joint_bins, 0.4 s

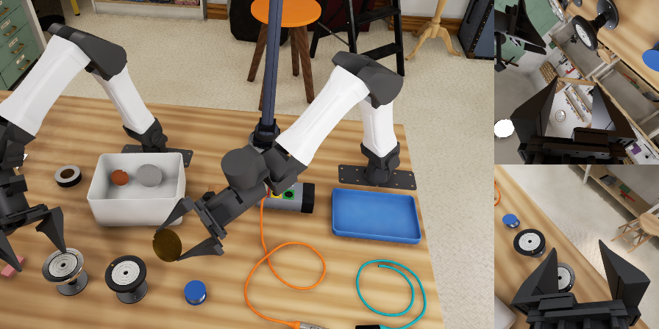R joints -27 15 101 34 42 103, 507 -349 176, 63 52 -58, 76 -55 34, 75. L joints 47 22 107 -24 89 41, 427 -141 143, 64 -72 -26, 44 63 -63, 64. Camera 862 57 811, -70 -9 -71, -13 99 0

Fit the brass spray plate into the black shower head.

118 140 116 123 131 136 254 134 156 76 169 125 76 205
